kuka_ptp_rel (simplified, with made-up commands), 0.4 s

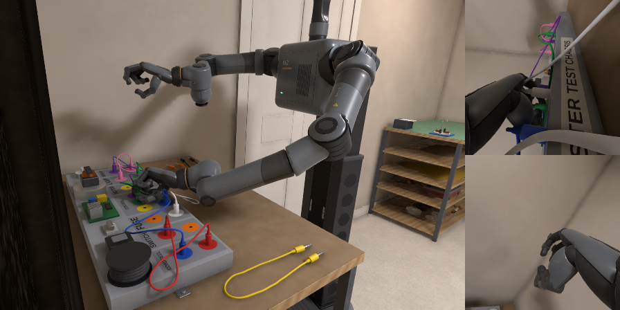R joints 74 49 -85 106 -5 -91 107, 676 -100 349, 72 -25 -65, 61 -23 76, 9, tips 18 28 108, 26 65 108, 6 44 75, -13 40 67. L joints 37 35 -61 63 -95 -17 109, 699 76 51, 82 9 -56, -38 82 -43, 0, tips 9 -37 105, 25 -55 108, 6 -45 63, -14 -43 57. Torso joints 753. Base. Camera 763 863 408, -40 -87 -28, -91 41 4

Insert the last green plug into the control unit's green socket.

R: PTP_REL {A1 -0.01, A2 0.58, A3 0.16, A4 1.39, A5 -0.19, A6 -0.87, A7 -0.09}
L: PTP_REL {A1 -3.09, A2 1.59, A3 4.87, A4 5.99, A5 5.62, A6 2.67, A7 -9.71}
L: GRIP(0.2)
SET_base({forward 0.0, left 0.0, turn_left -0.05})
